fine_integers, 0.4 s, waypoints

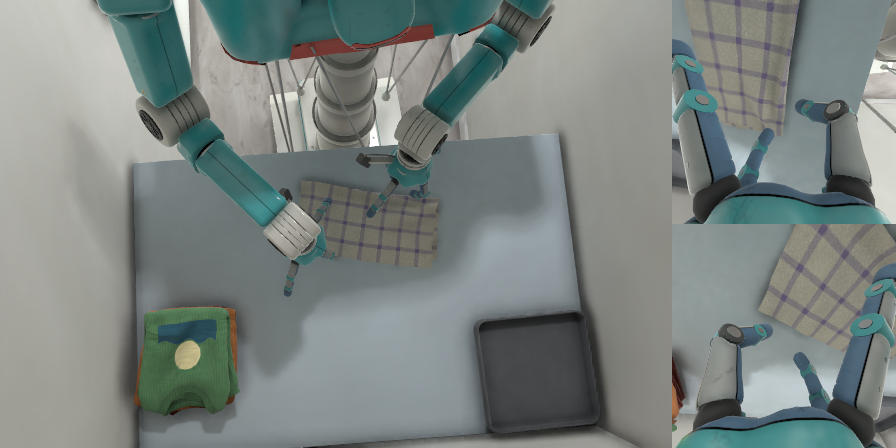R 381 -137 870, 4 7 -100, 54 84 8, 38, tips 0 -26 123, 97 0 108, 0 26 123, -96 0 108. L 285 68 872, 19 -5 -98, -80 -59 -12, 38, tips 0 26 123, 97 0 108, 0 -26 123, -96 0 108. Base. Camera 482 -100 1932, -13 2 -99, 16 99 0
38096,-13687,87006,8785,29912,1191,3773,0,-2560,12291,9679,0,10806,0,2553,12284,-9614,0,10832,28518,6824,87212,-27506,14013,-2946,3799,0,2557,12314,9677,0,10807,0,-2583,12335,-9620,0,10845,0,0,0

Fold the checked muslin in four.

39565,-12347,86946,5205,31309,618,3825,0,-2570,12289,9671,0,10815,0,2522,12278,-9607,0,10840,28593,6362,87153,-29409,10499,-2459,3811,0,2567,12313,9659,0,10828,0,-2596,12330,-9612,0,10854,1,0,0
